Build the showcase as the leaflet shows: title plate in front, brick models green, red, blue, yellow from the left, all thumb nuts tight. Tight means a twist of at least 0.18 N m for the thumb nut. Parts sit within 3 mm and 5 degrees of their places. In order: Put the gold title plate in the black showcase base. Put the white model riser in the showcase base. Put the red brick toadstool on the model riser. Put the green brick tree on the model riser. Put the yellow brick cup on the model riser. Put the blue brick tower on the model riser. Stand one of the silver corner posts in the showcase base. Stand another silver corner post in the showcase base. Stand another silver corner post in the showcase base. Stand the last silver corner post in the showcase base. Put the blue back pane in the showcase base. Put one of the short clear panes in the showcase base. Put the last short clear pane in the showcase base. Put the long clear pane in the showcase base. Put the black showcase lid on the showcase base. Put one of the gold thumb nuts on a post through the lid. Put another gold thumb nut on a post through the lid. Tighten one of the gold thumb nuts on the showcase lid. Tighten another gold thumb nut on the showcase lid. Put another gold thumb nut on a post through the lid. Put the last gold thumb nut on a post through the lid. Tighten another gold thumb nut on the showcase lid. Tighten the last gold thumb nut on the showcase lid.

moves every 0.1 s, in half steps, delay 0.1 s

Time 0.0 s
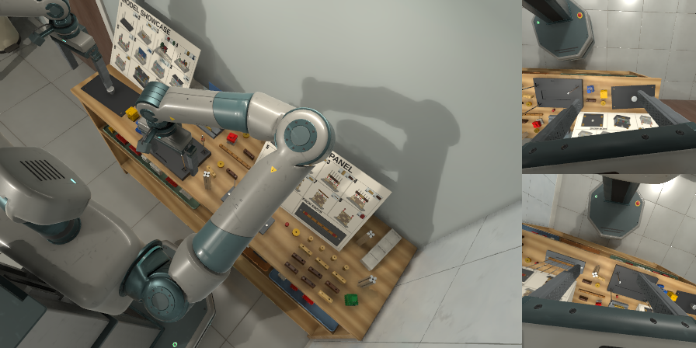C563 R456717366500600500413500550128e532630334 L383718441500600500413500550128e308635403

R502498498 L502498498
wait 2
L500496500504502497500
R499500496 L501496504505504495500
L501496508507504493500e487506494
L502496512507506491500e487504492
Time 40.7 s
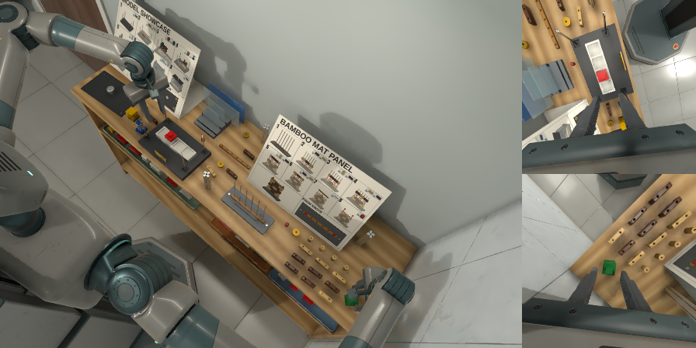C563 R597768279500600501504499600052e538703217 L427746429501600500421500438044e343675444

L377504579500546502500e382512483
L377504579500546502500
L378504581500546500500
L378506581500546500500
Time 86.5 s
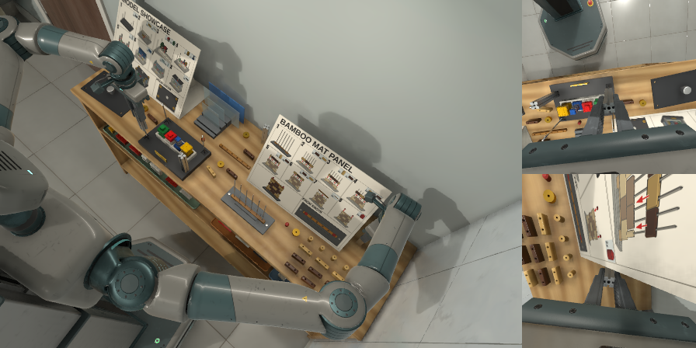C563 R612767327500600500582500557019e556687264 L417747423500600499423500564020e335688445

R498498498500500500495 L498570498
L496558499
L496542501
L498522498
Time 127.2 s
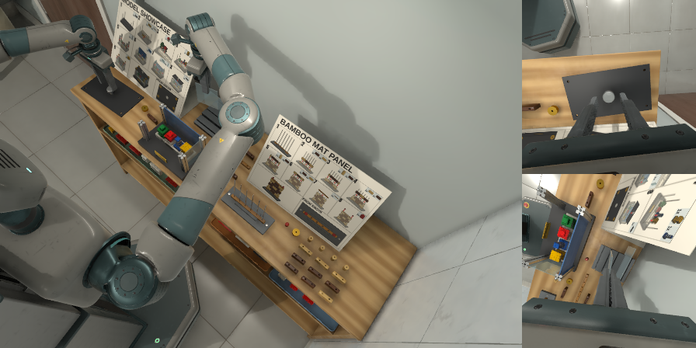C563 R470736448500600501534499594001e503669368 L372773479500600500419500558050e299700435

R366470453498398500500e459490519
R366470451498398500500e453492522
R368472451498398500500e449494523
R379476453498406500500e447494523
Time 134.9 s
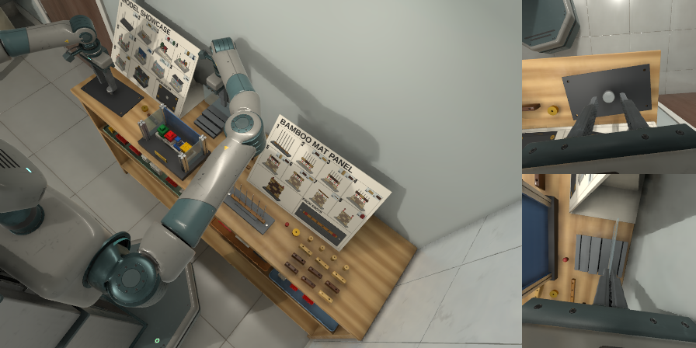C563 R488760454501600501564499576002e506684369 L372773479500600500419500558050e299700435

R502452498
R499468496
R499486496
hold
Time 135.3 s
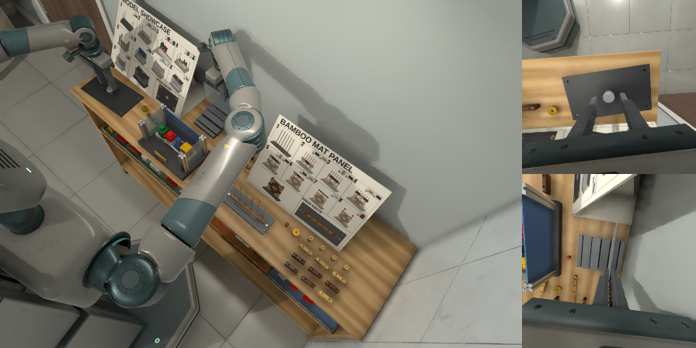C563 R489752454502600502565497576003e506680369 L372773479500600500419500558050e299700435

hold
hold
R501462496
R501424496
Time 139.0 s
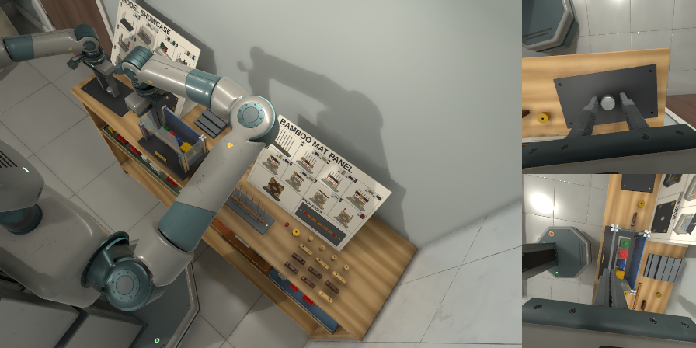C563 R438730405498600501563501578002e511655358 L371782479500600500419500558050e300703435

L502498498500500500476
hold
hold
R514518487
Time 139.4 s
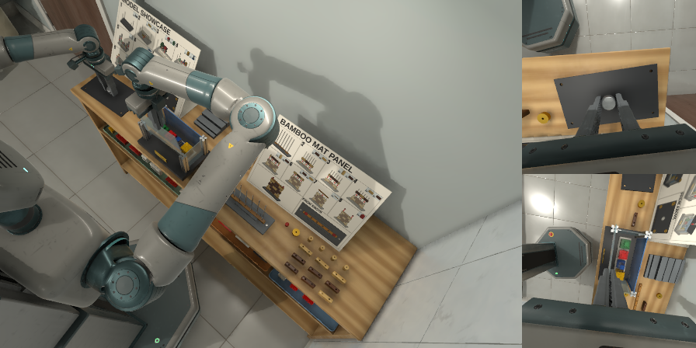C563 R438731405498600501563501578002e511656358 L372782479500600500419500558029e300704435

hold
L504496497500500500495
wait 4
L504494497
hold
hold
R514512487
R514506487
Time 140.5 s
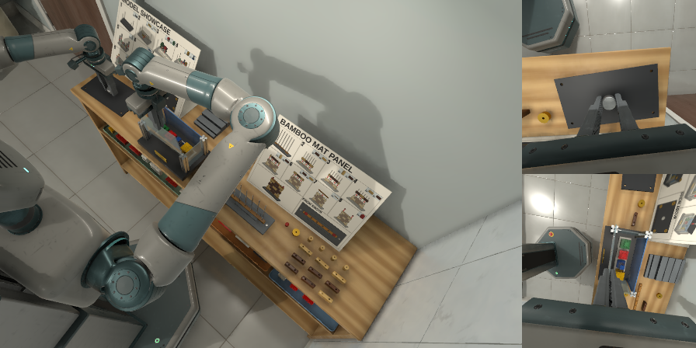C563 R438731405498600501563501578002e511656358 L372782479500600499419500558029e300703435

R514504487
R516504487
R516508487
R514512489
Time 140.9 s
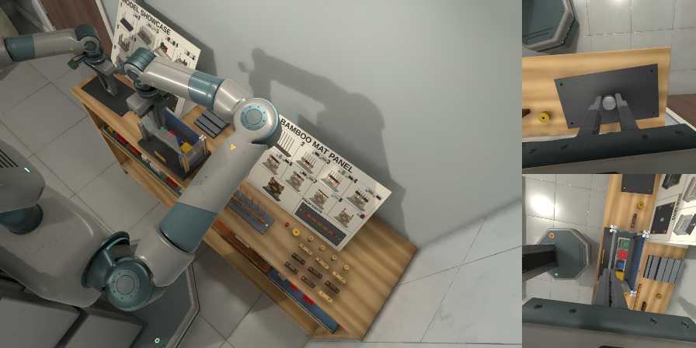C563 R438730405496600502563501578002e512656357 L372782479500600499419500558029e300703435

R512518490
R512524488
hold
hold
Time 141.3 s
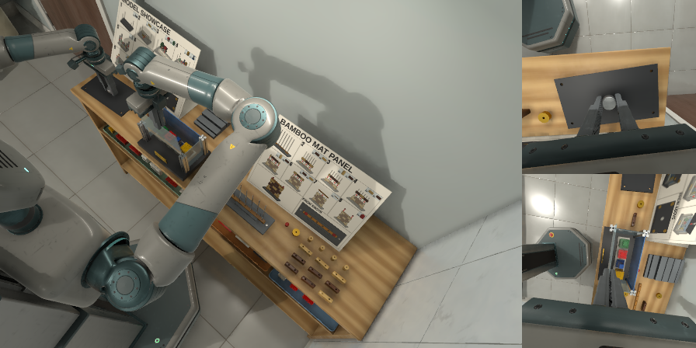C563 R438730405497600501563501578002e512656358 L372781479500600500419500558029e300703435

hold
L504496497
R514520487
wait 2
R514514487
R514508487
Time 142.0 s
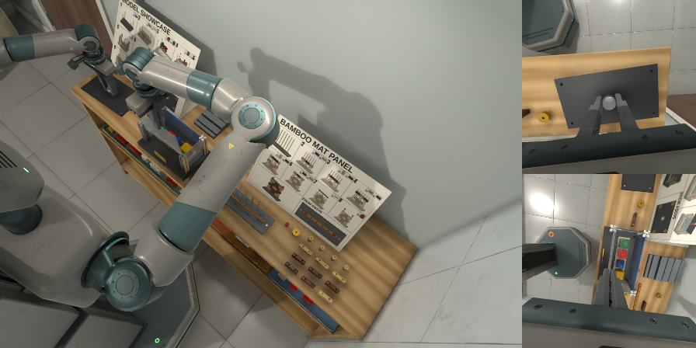C563 R438731405498600501563501578002e512656358 L372782479500600499419500558029e301703435

R514506486
R511506484
hold
R510512486
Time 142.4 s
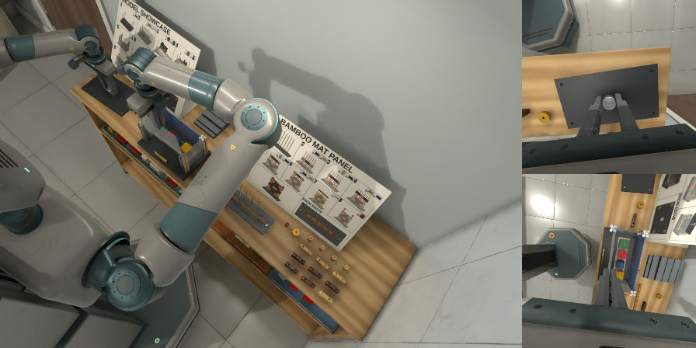C563 R438730405496600502563501578002e512656357 L372782479500600499419500558029e301704435

R510518488
R512522488
R512522488
hold
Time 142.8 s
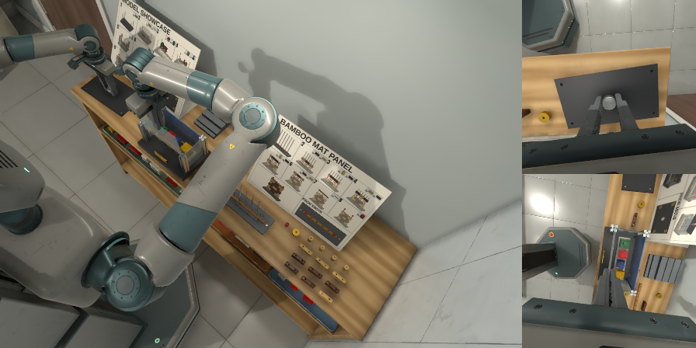C563 R438730405498600501563500578002e512656358 L372781479500600500419500558029e300703435

hold
R514520487
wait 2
R514514487
R514508487
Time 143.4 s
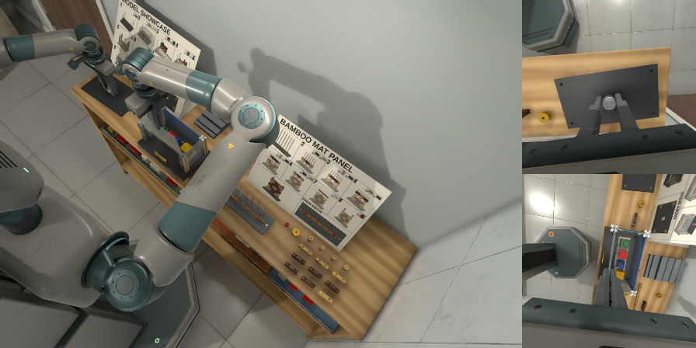C563 R438731405498600501563500578002e511656358 L372782479500600499419500558029e301703435

R516506489
R517506491
hold
R512512490
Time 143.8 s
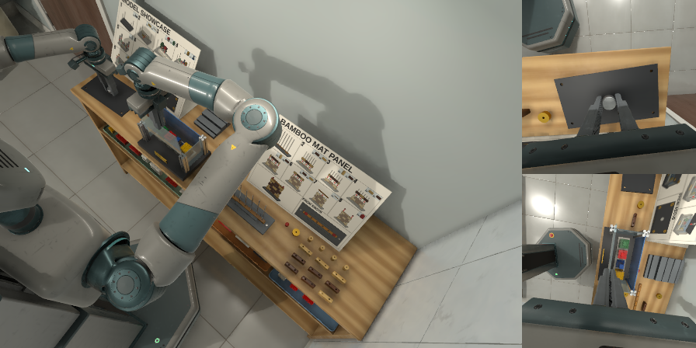C563 R438730405496600502563501578002e512656357 L372782479500600499419500558029e301704435

R512518490
R512522490e489502510
Re493504507
R514522487
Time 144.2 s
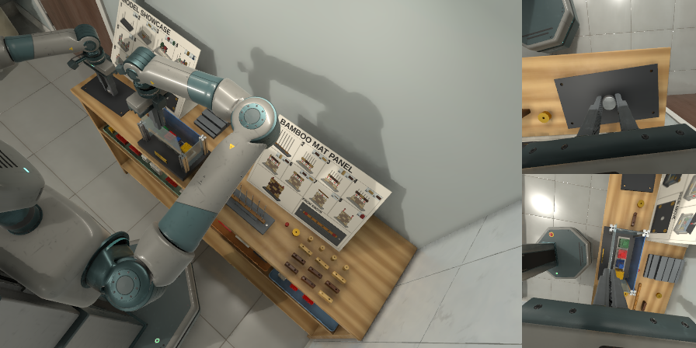C563 R438730405498600501563501578002e512656358 L372781479500600500419500558029e300703435

hold
R514520487
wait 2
R514514487
R512508486
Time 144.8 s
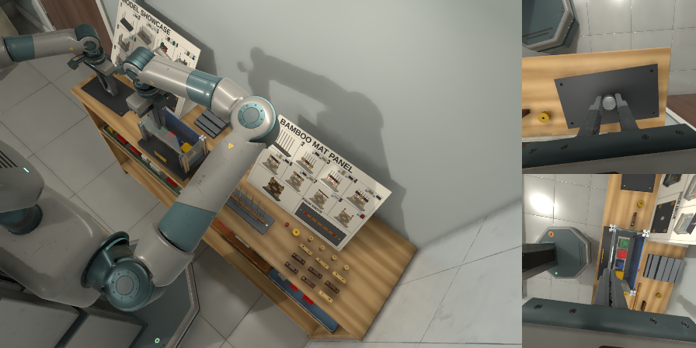C563 R438731405498600501563501578002e511655358 L372782479500600499419500558029e301704435

R511506484
R509506482
R507508483
R510512484
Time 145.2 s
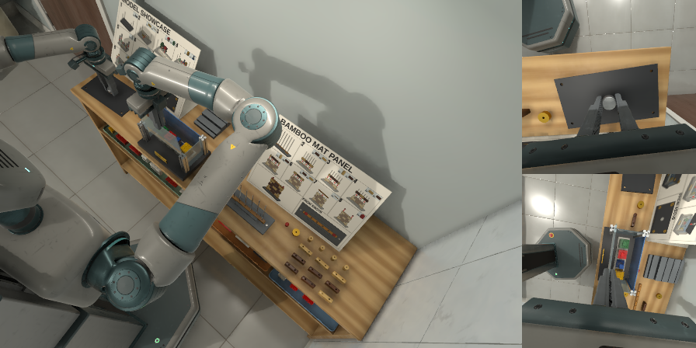C563 R438730405497600502563501578002e512655357 L372782479500600499419500558029e301704435

R510516486
R512522488
R512522488
hold
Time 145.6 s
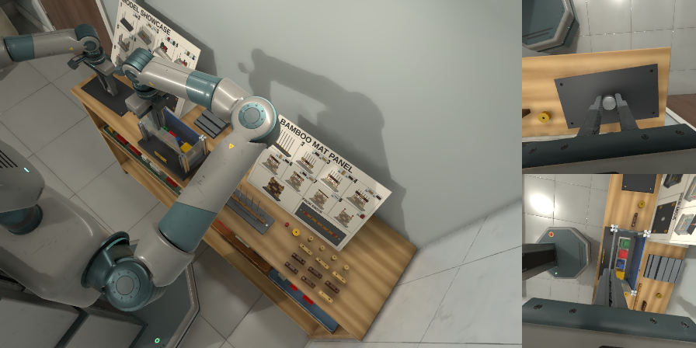C563 R438730404498600501563500578002e512655357 L372781479500600500419500558029e300703435

hold
hold
R514520487495502497509
R514522487
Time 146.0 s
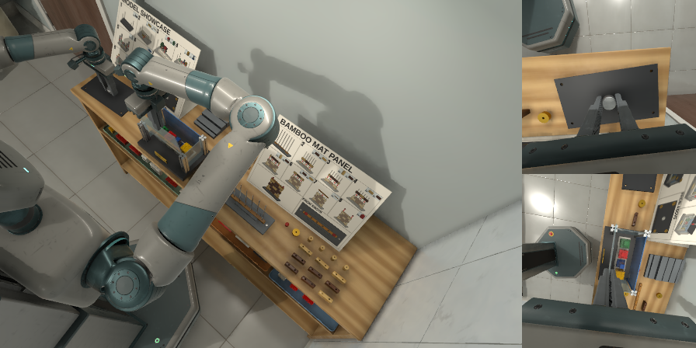C563 R438731404498600501563500578002e511655358 L372782479500600499419500558029e301703435

R511518490498502498509
hold
R505510491
hold
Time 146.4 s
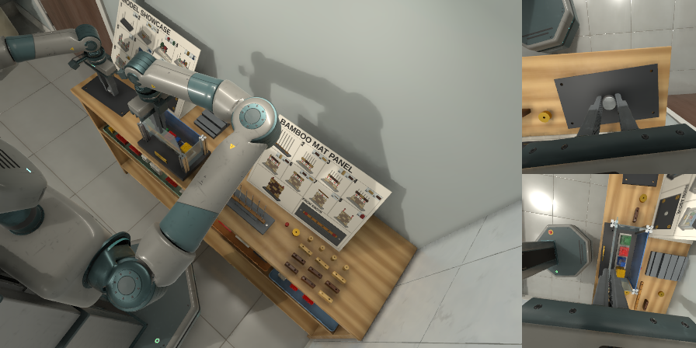C563 R440733403499600500563501577003e511656358 L373781479500600500419500558029e301704435

hold
R503506495500500500500
hold
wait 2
R501500496498500500490
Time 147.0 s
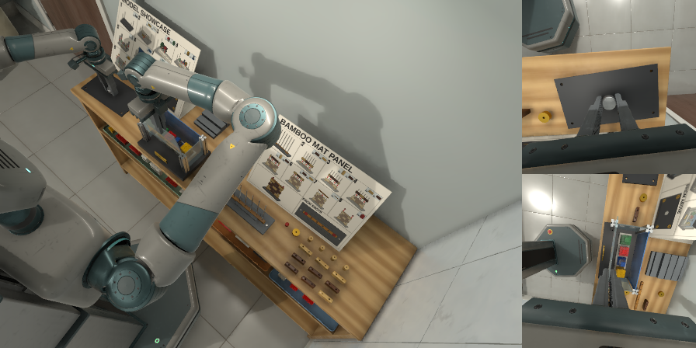C563 R440734403500600500563500577003e512656358 L372781479500600500419500558029e300703435

R502498498
R499492496
R499486496
R499476494500500502500
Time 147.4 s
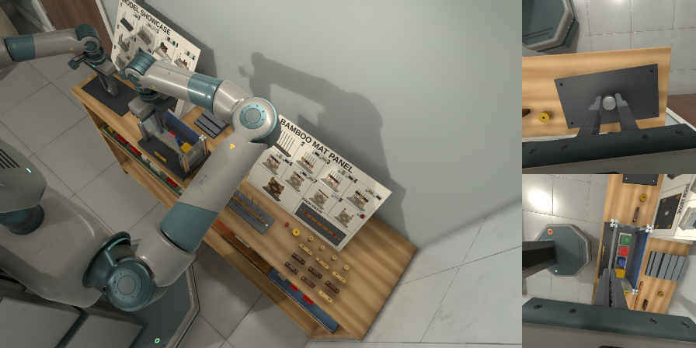C563 R440734403500600500563501578002e511656358 L372782479500600499419500558029e300704435

R503470493503500504500
R505466495508500509500
R507466495510500512500
R507464493513500514500
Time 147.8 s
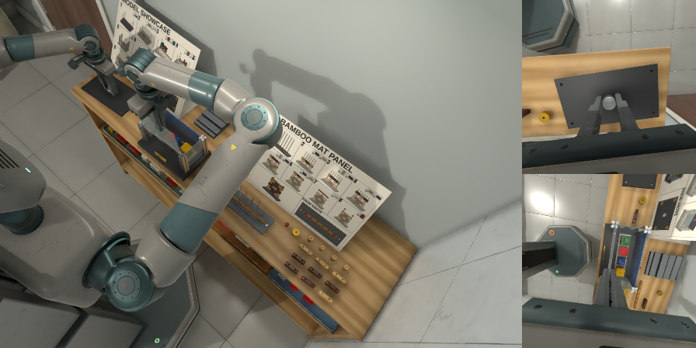C563 R440729403498600501563501578002e513655356 L372781479500600500419500558029e300703435

R507464491513498516500
R507468491511498514500
R505474493508500513500
R503484495505500507500
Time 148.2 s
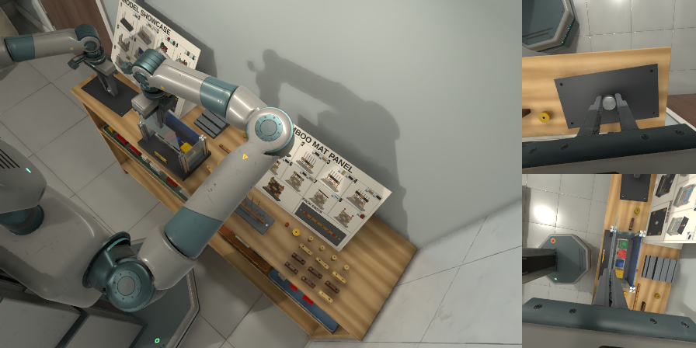C563 R441724402489599508562501578002e520655350 L372781479500600499419500558029e300703435

R501492496
hold
hold
hold
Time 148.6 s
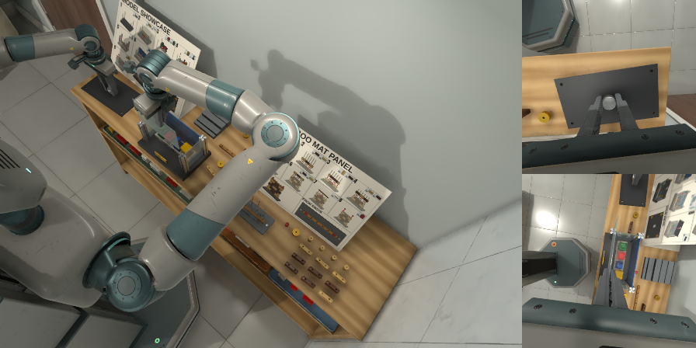C563 R441722402486598510562501578002e522655348 L372782479500600499419500558029e300704435

R499520496500500498500
R499540496499500496500
R499546496
R500536498
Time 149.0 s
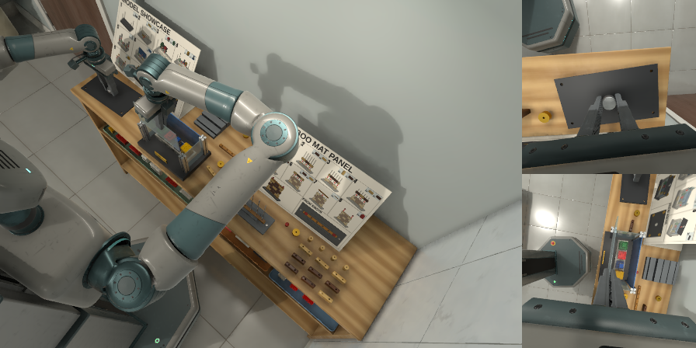C563 R441726402487599510562500578002e522656349 L372782479500600500419500558029e300704435

R502524498e501512506
R501518496e501508504
R499514496
R499512496
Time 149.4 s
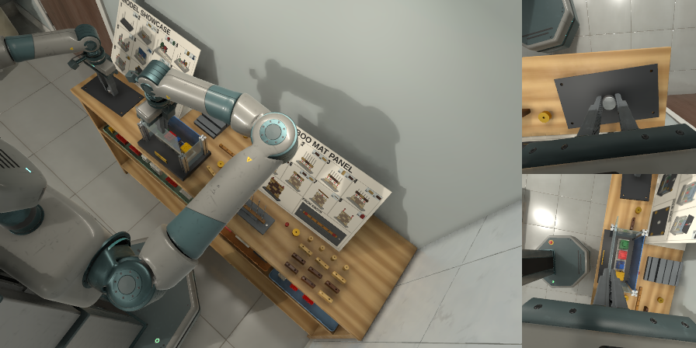C563 R441731402487599510562500578002e522658350 L372781479500600500419500558029e300703435

R500508498
hold
hold
hold
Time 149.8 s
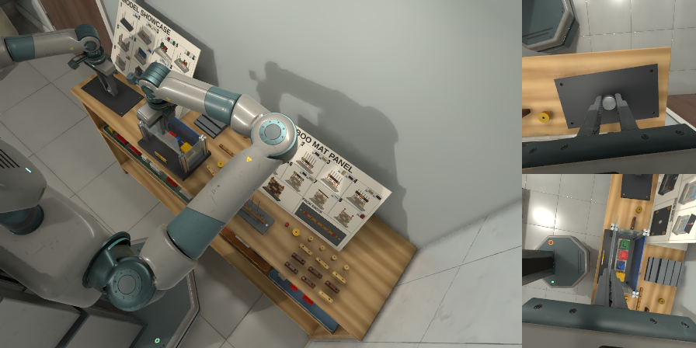C563 R441733402487599510562500578002e522659351 L372782479500600499419500558029e300703435

R501528496
R501560496
R501584496
R502588498
R502582498
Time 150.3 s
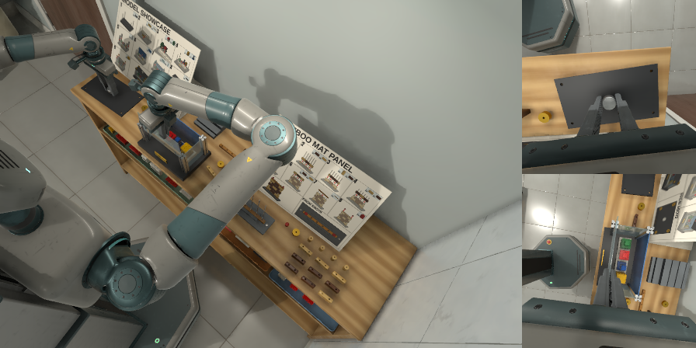C563 R441741402487599510562500578002e522664352 L372782479500600500419500558029e300703435

R500574498e502542512
R499558496e500534510
R499542496
R501522496
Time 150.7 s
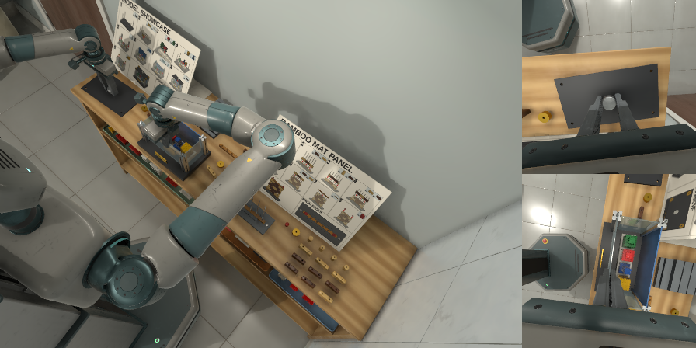C563 R441754402487599510562500578002e523672354 L372782479500600500419500558029e300703435

hold
hold
hold
R500502498500500500515 L502460498
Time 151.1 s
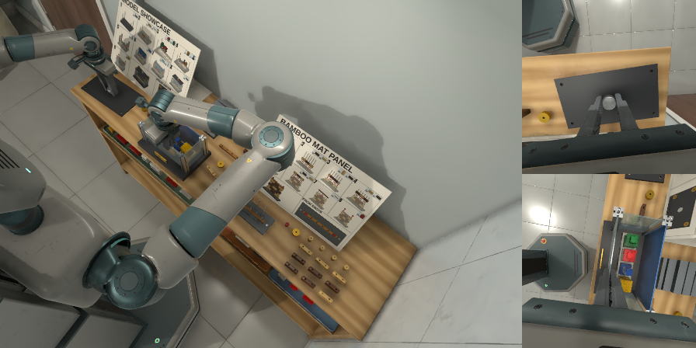C563 R441757402487599510562500578002e523674355 L372781479500600500419500558029e300703435

R500502498500500500512 L502422498
L502380498
L505362493e501444504
L522360476
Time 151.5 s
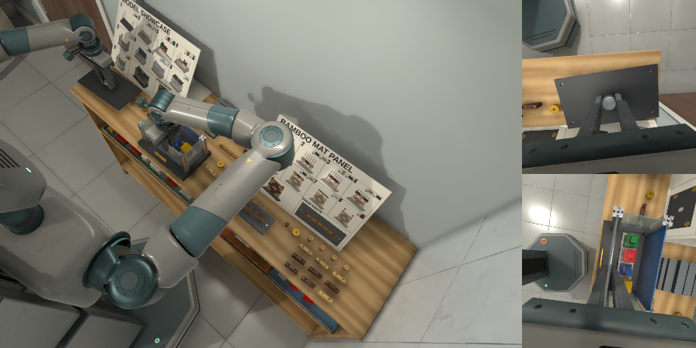C563 R441758402487599510562500578014e523674355 L372768479500600500419500558029e300700435

R503492495 L545374456
R511468492500506500500 L574406431500502502500
R522442486500514498500 L593438415
R550432469497528496500 L605460403500504500500
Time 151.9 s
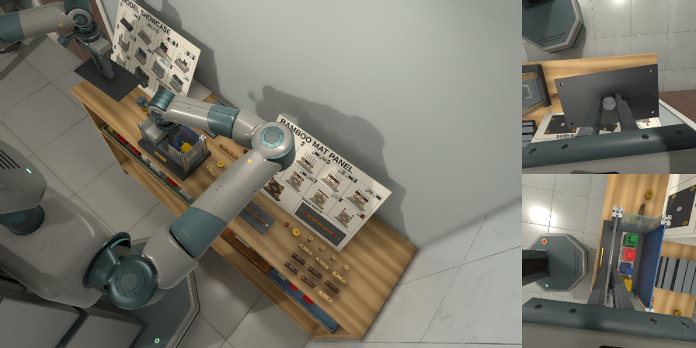C563 R442755401487599510564500577014e523674354 L381749472500600500419500559029e303691436

R579436450495542495500e542446436 L609472399
R605452436493552493500e557454417 L610476396
R616462430491556493500e561462407 L612476396498502500500
R620472427489556496500e559476403 L612476396498504500500
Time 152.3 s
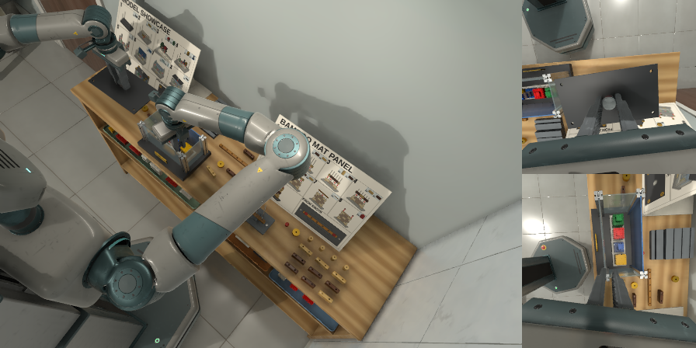C563 R456745393493599510581500559014e530665344 L400744455500600500420499560029e315688441

R620474427489556496500 L613476398
R617474426489556496500 L611476398
R613476426489556496500 L611476398500502498500e623482510
R604476432489550496500 L609478399500504498500e624478503
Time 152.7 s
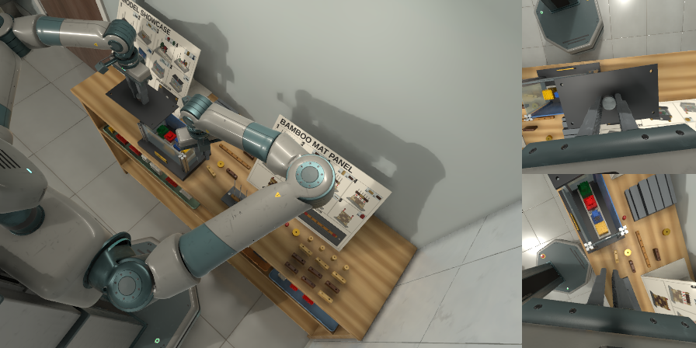C563 R476740381498600506596501528014e541661326 L419740437499600500421499561029e334685445

R590480442491544497500 L609480399e627478497
R570484456493534497500 L600492406e620486492
R549488467496524499500 L586506419500502500500
R527492481 L556524444
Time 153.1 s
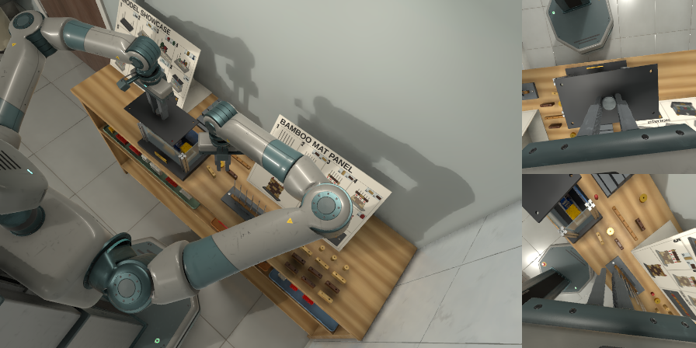C563 R492737372500600501600500503014e548661309 L438738421499600500422500562029e355681445

R509496490498506498500 L529532469
L508526488
hold
L498502500
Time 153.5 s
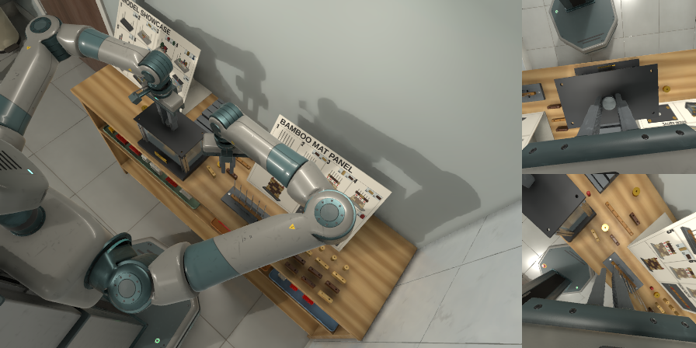C563 R494737370500600500600500499014e549661306 L444743415499600500422499563029e365684444

hold
hold
hold
R498498500
R496498501 L494498501
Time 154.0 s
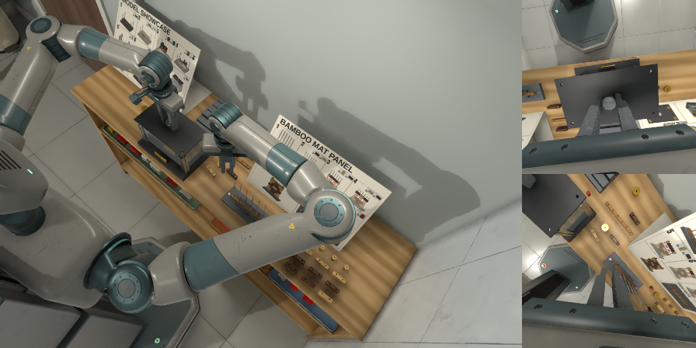C563 R494737370500600500600500499014e549661306 L444743415499600500422500563029e365684444

R494498501 L492498501
hold
L496498499
hold
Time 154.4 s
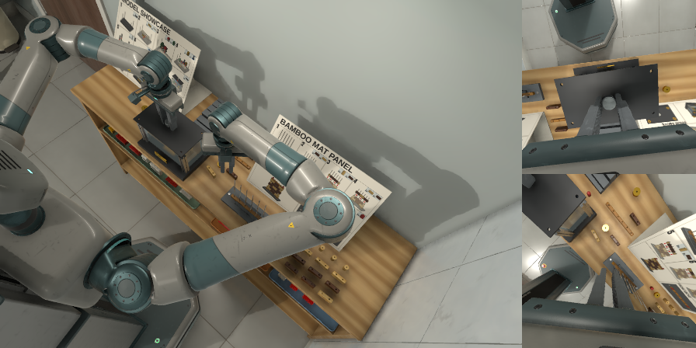C563 R494737371500600500600500499014e548660306 L443744416499600500422500563029e364684444

hold
L498504498
L498510500
L498514500
L498512500
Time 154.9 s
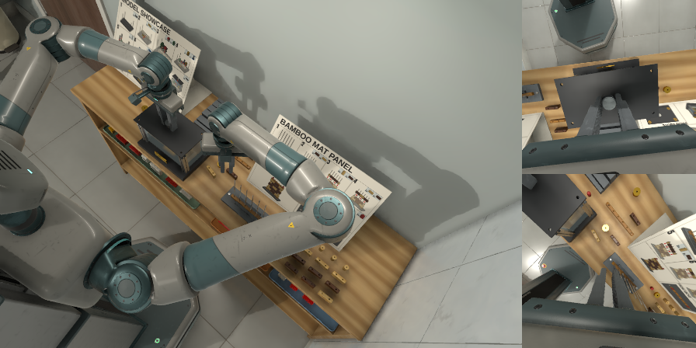C563 R494737371500600500600500499014e548660307 L443745416499600500422500563029e364685444

L498512498
L498512498
L500508498
hold
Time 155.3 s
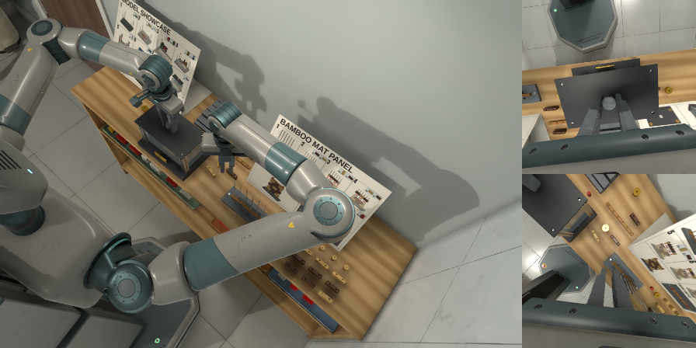C563 R494737371500600500600500499014e548660307 L443748416499600500422499563029e364687444

hold
L498498498
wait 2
L498504498
L498512498
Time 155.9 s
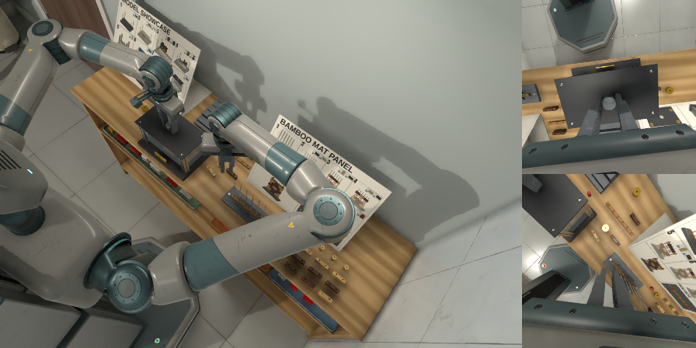C563 R494737371500600500600500499014e548660307 L443748416499600500422500563029e364687444

hold
hold
L498500500
hold
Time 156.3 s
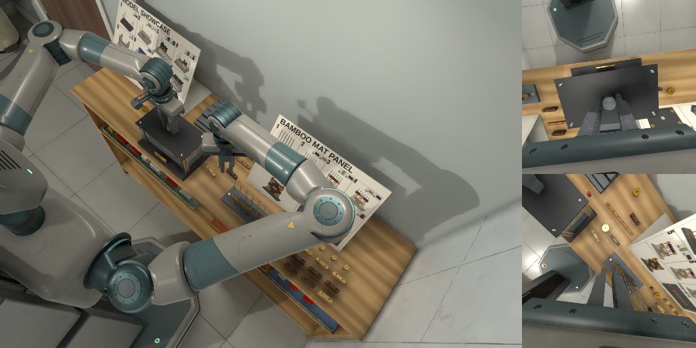C563 R494737371500600500600500499014e548660307 L444750416500600500422500563029e364688444

hold
R524484486500480500524 L498502498498500500514
R550474469500456500500 L498502498500500500512
R583480450500430500500
R601496436500414500500
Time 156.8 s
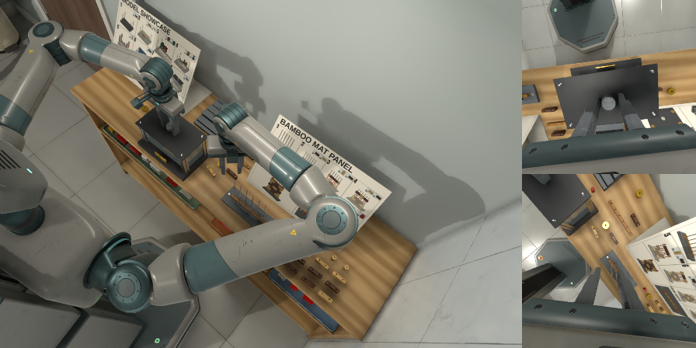C563 R499734368500600500599500515038e550661302 L443750416500600499422500563041e364688444

R614510428500404500500
R616518428500400500500
R616518430500400498500 L498480500
R612520431500402498500 L496450501
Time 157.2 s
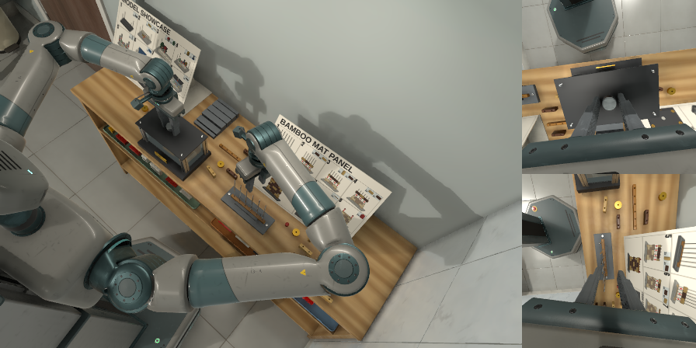C563 R519736356499600501575500566038e555671282 L444750416500600500422500563041e364688444

R612518431499404496500e498540405 L493426505500492500497
R610518431500404498500e495538408 L484420515500468500507
R608522433500402498500e491532420 L472430529500444500500
R603540436500402498500 L461460545500424500500
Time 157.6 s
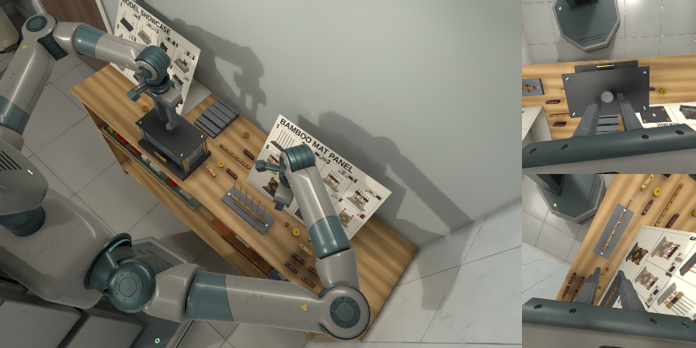C563 R539740344499600501527500596038e556679263 L442739417500600500416500554038e363683444

R596560441499402496500 L451494557500412500500e440492506
R570592458499422496500 L444520564500404500500e432506507
R540620475499446496500 L442534566500398500500e430512506
R514632489500472498500 L440542567500396500500
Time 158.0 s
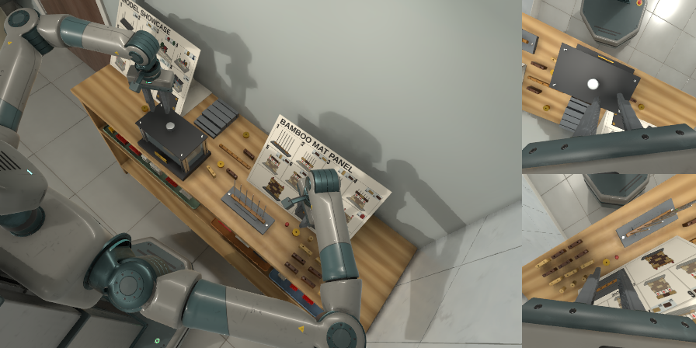C563 R553749336499600501478499598038e554686251 L436737426500600500401500512038e353680445

R504626497 L443544568500396500500
R498602500 L443544568502396500500
R496576499 L443544568502394500500
R496544499 L440544567502394500500
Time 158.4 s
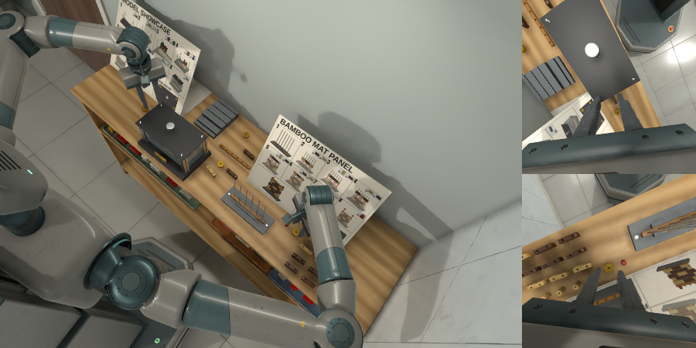C563 R556773335499600500466500594038e554691250 L425745439500600499417500444038e341683445

L440544567500394500500e442520495
L442546566500394500500e448516494
L444550564500394502500e459518495
L449560557500394502500e465532496
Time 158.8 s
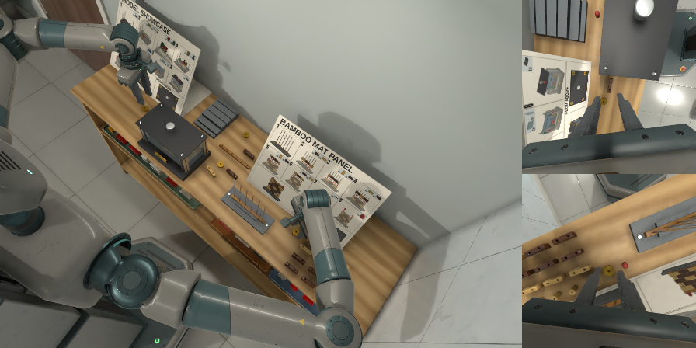C563 R555777335500600500467500594038e554692251 L415754451500600499467500405038e331687444

L458570550502396502500e473540496
L467580536502414500500e477542496
R498498500 L479588522502436500500e489542498
L488578510502462500500
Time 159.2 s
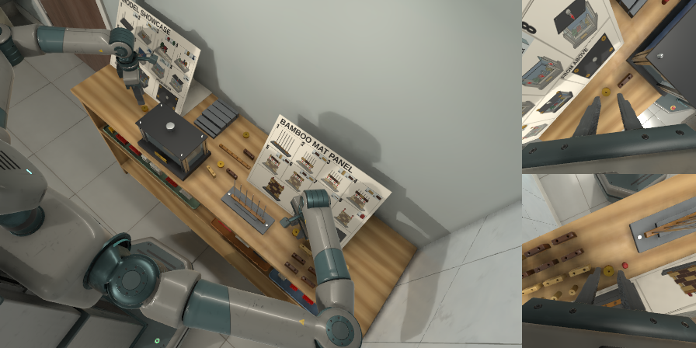C563 R555777335500600500467500594038e554692251 L408766459500600499525499403038e325693444

L494564503
L498538498
hold
L500504498
